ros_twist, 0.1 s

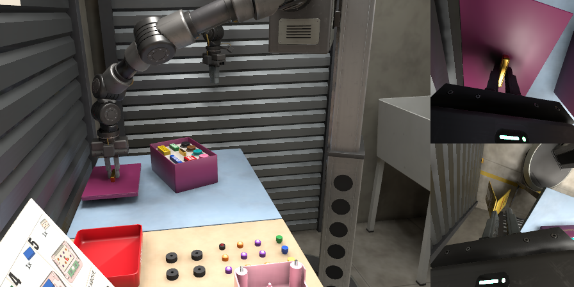R 462 -280 257, 0 0 -100, -84 54 0, 19. L 602 362 56, 0 0 -100, -89 -45 0, 14. Base. Camera -83 1327 553, 30 -89 -33, -95 -31 -2

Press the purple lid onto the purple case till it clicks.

right_twist: {linear: {x: 0.000, y: 0.000, z: 0.000}, angular: {x: 0.00, y: 0.00, z: 0.00}}
right_gripper: {position: 0.019}
left_twist: {linear: {x: -0.043, y: -0.053, z: 0.196}, angular: {x: 0.01, y: -0.01, z: 0.15}}
left_gripper: {position: 0.000}
cmd_vel: {linear: {x: 0.000, y: 0.000}, angular: {z: 0.00}}
